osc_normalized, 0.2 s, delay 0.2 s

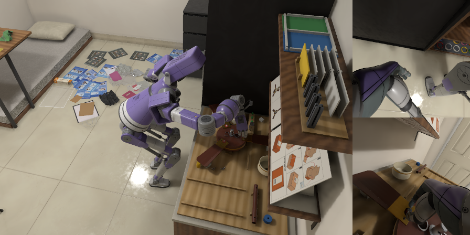R 580 -302 882, 22 -1 -97, -3 -100 1, 5, tips 11 32 124, 16 61 125, 7 43 73, -10 40 66. L 122 313 438, -59 -53 -61, -65 -12 75, 96, tips 15 12 123, 21 -106 124, 4 -106 125, -13 -107 122. Base. Camera 157 -1440 2181, 0 71 -71, 100 -1 -1

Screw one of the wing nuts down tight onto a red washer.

[0.002, -0.002, 0.001, -0.002, -0.004, -0.097, 1.00, -0.007, -0.046, 0.024, -0.010, 0.045, 0.021, 0.000, 0.001, -0.017, 0.000, 0.000, -0.011, 0.000, 0.000, 0.000, 0.000, 0.000, 0.000, -1.00, 0.000, 0.000, 0.000, 0.000, 0.000, 0.000, 0.000, 0.000, 0.000, 0.000, 0.000, 0.000, 0.000, 0.000, 0.000]
